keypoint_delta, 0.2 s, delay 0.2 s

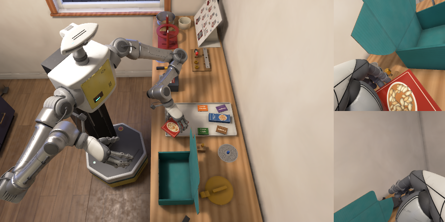R -176 862 393, 71 62 34, 52 -14 -84, 104, tips 9 -10 133, 25 112 135, 7 113 135, -11 113 131. L 48 1206 704, 1 100 -2, -76 3 65, 101, tips 9 7 133, 26 -109 135, 7 -110 135, -11 -117 129. Base. Camera 2194, 0 83 55, 100 0 0

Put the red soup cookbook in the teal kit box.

R500500499500501501500500501 L488487402530499509464500490t501491501i499505502m500505501 B500500500
